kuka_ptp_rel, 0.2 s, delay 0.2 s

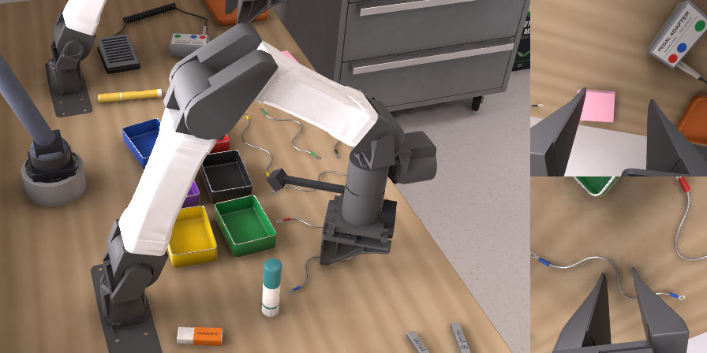R joints -1 23 103 55 90 30, 377 -284 13, -1 0 -100, 51 86 -1, 32. L joints 0 28 72 82 88 0, 400 292 112, -5 -3 -100, 0 100 -3, 75. Camera -12 -1057 879, 26 72 -64, 95 -32 3

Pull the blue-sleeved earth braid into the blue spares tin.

R: PTP_REL {A1 0.00, A2 -0.01, A3 0.01, A4 -0.06, A5 -0.01, A6 0.00}
R: GRIP(0.0)
